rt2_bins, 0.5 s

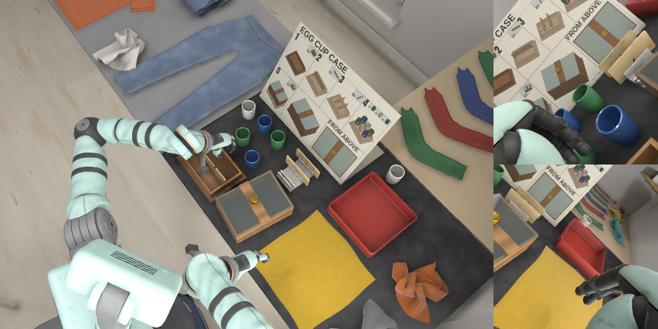R 405 9 198, 0 0 -100, 100 0 0, 81, tips 13 -10 103, 18 89 104, 3 90 105. L 517 351 115, 8 3 -100, -99 -14 -8, 16, tips 13 -25 104, 18 -54 106, 3 -54 105. Base. Camera 312 -190 1228, 20 39 -90, 89 -46 0

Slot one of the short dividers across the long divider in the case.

0 128 128 128 128 128 128 0 128 128 128 128 128 128 128 128 128 176 101 129 127 128 129 201 128 128 128 128 128 128 128 128 128 128 128 128
